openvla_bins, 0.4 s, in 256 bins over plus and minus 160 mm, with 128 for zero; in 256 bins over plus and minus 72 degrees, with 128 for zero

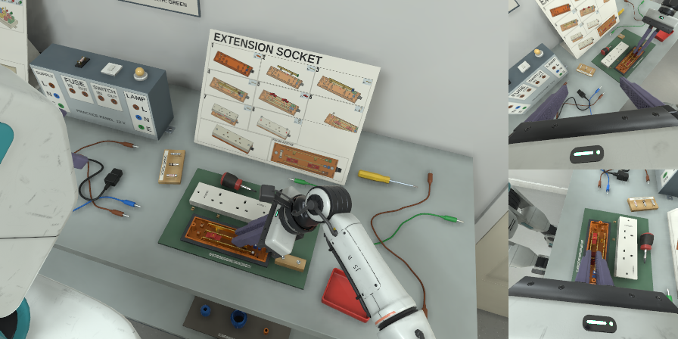R -29 146 865, -60 34 73, 31 -74 60, 12. L -349 -61 749, 52 22 82, 52 68 -52, 128. Camera 821, 3 -63 -78

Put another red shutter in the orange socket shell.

128 129 129 128 128 128 0 128 128 128 128 128 128 255
